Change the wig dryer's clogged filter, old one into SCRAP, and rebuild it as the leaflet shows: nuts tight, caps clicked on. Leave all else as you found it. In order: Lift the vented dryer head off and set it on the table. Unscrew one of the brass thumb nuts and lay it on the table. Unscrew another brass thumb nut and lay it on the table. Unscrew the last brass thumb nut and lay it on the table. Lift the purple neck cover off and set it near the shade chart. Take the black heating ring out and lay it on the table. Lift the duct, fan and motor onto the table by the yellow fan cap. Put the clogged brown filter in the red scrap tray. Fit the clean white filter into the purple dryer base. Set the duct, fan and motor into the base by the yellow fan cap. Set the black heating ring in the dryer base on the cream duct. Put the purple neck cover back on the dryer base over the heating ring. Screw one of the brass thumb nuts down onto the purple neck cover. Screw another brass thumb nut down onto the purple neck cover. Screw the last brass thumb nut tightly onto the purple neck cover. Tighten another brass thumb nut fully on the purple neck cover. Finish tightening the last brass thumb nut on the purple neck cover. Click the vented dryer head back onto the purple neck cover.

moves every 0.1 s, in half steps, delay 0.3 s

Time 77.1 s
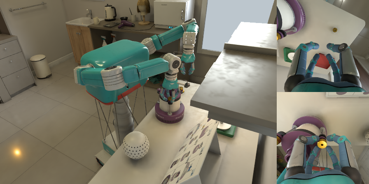C533 R530652465499600500400499500031t500478623i522500623m500522623r478500623e464599437 L564644523500600500446500584032t500523623i523500623m500477623r477500623e582595593

R499496502499616502500
R499496502499614502500
R499496502500616500500
R499498502500618500500
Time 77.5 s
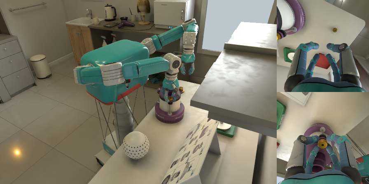C533 R530652465499600500435500576031t500478623i523500623m500523623r478500623e463595438 L564644523500600500446500584032t500523623i523500623m500477623r477500623e582595593

R499496502500616500500
R499496502501616503500
R500498504502608501500m500501501e498472516
R499498502500568500500
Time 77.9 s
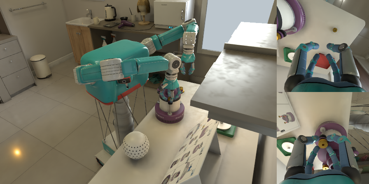C533 R530652465500600500517500599030t500478623i523500623m500522622r477500623e463590440 L564644523500600500446500584032t500523623i523500623m500477623r477500623e582595593

R497496501500524500500
R497498501500504500500
hold
Rt500503500i497500500m500495500r504500500
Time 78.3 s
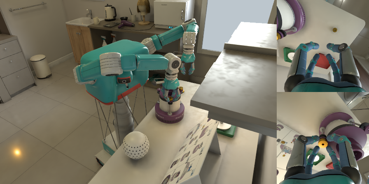C533 R530652465500600501563499578032t500478623i523500623m500523623r477500623e462586442 L564644523500600500446500584032t500523623i523500623m500477623r477500623e582595593

R499496502500498500500t500504500i496500500r505500500
R499496502500496500500i496500500m500494499
R499498502500492500500t500504500i496500500m500494499r505500500
R497498501500484500500t500504500i496500500m500495500r505500500
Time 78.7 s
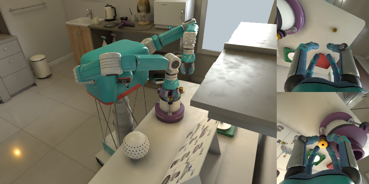C533 R530652465500600501563499578026t500480623i521500623m500520624r480500623e462586442 L564644523500600500446500584032t500523623i523500623m500477623r477500623e582595593

R497498501500470500500t500499500i496500500m500501500r503500500
R497498501500452500500t500503498i495500498m500494497r505500497
R498498499498424499500t500508496i489500494m500486493r513500493
R498498499498398499500t500513494i482500490m500480489r519500489
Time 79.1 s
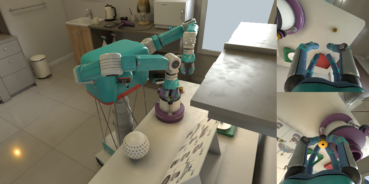C533 R530652465500600501552499585022t500482623i518500623m500518624r483500624e462587442 L564644523500600500446500584032t500523623i523500623m500477623r477500623e582595593

R498498499499388497500i482500490m500480489r519500489
R498496499501384498500t500512494
R498496499500382500500
R498496499498382499500
